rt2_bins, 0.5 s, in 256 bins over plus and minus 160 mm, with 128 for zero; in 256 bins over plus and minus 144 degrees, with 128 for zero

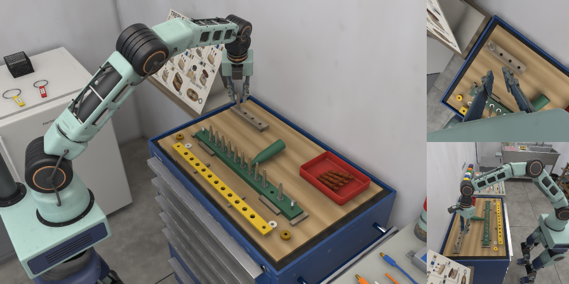R 675 78 140, 16 20 -97, 76 -64 -1, 27. Base. Camera -55 -866 905, 43 65 -63, 81 -58 -6

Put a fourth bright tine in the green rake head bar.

0 164 178 108 128 128 124 205 128 128 128
